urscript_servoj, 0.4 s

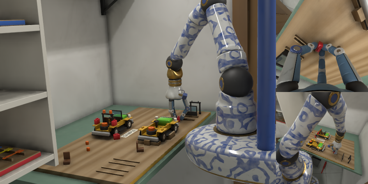R joints 57 28 25 120 -19 36 -37, 380 -230 34, 0 0 -100, 95 31 0, 7, tips 0 -22 147, 6 3 147, -5 3 147. Torso joints 485. Base. Camera -203 1212 471, 46 -86 -20, -89 -46 -6
servoj([0.9923, 0.4921, 0.4334, 2.0861, -0.3377, 0.6291, -0.6418])
rq_move(242)
set_thumb([0.000, -0.022, 0.147])
set_index([0.006, 0.003, 0.147])
set_middle([-0.005, 0.003, 0.147])
set_torso([0.485])
set_base([0.000, 0.000, 0.0000])

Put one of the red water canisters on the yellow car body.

servoj([1.0049, 0.4551, 0.4525, 2.0832, -0.3103, 0.6664, -0.6553])
rq_move(235)
set_thumb([0.000, -0.005, 0.139])
set_index([-0.014, -0.008, 0.132])
set_middle([0.016, -0.009, 0.131])
set_base([0.000, 0.000, 0.0004])
